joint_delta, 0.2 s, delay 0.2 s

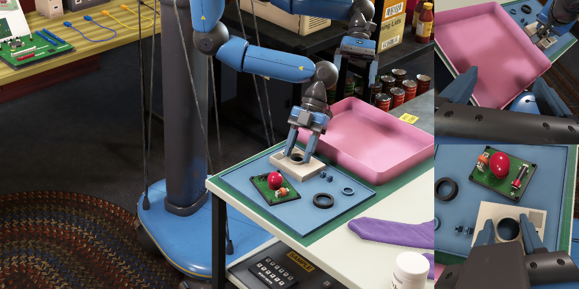R joints -14 -2 87 -35 -94 105, 408 -259 45, -1 -60 -80, -100 1 0, 45. L joints 0 -10 105 49 -78 114, 431 61 133, 25 -74 -62, -91 -41 13, 94. Torso joints 751. Base. Camera 1014 -1709 1093, -42 72 -55, 86 51 0

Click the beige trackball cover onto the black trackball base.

R502461607488487403490 L500499502500500500500
